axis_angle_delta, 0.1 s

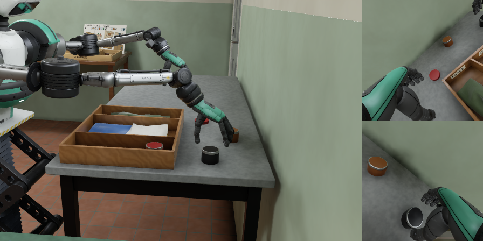R 740 -39 912, 1 0 -100, 100 6 1, 72, tips 15 3 124, 21 90 125, 4 90 126, -12 91 122, -27 91 109. L 571 373 991, 1 -1 -100, -100 9 -1, 76, tips 15 -1 124, 21 -92 126, 4 -92 125, -13 -92 121, -27 -93 108. Base. Camera 749 -1103 1325, -10 94 -32, 99 11 3

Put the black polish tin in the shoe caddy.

right position: -0.1 0.1 -0.5; gripper: 7.2; thumb: 0.0 0.0 0.0; index: 0.0 0.0 0.0; middle: 0.0 0.0 0.0; ring: 0.0 0.0 0.0; little: 0.0 0.2 0.0
left position: 0.0 0.0 0.0; thumb: 0.0 0.0 0.0; index: 0.0 0.0 0.0; middle: 0.0 0.0 0.0; ring: 0.0 0.0 0.0; little: 0.0 0.0 0.0
base: 0.0 0.0 0.0
